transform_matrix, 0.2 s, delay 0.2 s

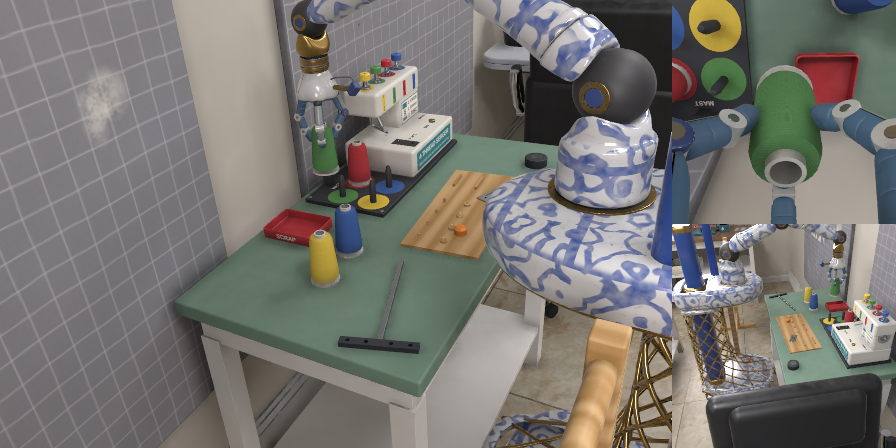R 651 -101 953, 0 1 -100, 49 87 1, 39, tips 0 -27 146, 24 14 146, -24 14 146. Base. Camera -82 960 1470, 49 -72 -50, -85 -51 -10
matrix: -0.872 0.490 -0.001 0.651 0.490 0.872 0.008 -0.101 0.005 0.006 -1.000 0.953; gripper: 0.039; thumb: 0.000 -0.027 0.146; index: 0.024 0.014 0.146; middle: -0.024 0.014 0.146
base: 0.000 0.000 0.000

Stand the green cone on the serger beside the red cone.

matrix: -0.872 0.490 0.002 0.670 0.490 0.872 0.005 -0.165 0.000 0.005 -1.000 0.933; gripper: 0.024; thumb: 0.000 -0.010 0.139; index: 0.001 0.001 0.134; middle: -0.002 0.001 0.135
